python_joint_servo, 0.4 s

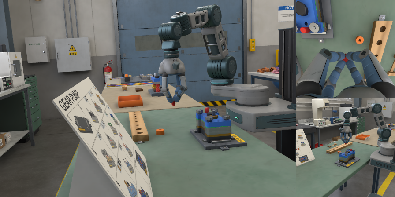R joints 56 -98 18 92 1 69 87, 450 127 987, 0 0 -100, 70 -71 0, 10, tips 0 -15 156, 15 0 157, 0 14 157, -13 0 157. Torso joints 567. Base. Camera 656 1271 1177, -9 -98 -16, -99 10 -6
arm.servo_j([0.974, -1.706, 0.319, 1.614, 0.012, 1.209, 1.513])
arm.gripper.move(0.010)
arm.move_thumb(0.000, -0.015, 0.156)
arm.move_index(0.015, 0.000, 0.157)
arm.move_middle(0.000, 0.014, 0.157)
arm.move_ring(-0.013, 0.000, 0.157)
torso.move(0.567)
base.move(0.000, 0.000, 0.000)

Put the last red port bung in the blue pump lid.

arm.servo_j([0.814, -1.792, 0.347, 1.531, 0.000, 1.262, 1.770])
arm.gripper.move(0.000)
arm.move_thumb(0.000, -0.003, 0.150)
arm.move_index(-0.004, 0.000, 0.146)
arm.move_middle(0.000, -0.007, 0.145)
arm.move_ring(0.006, 0.000, 0.145)
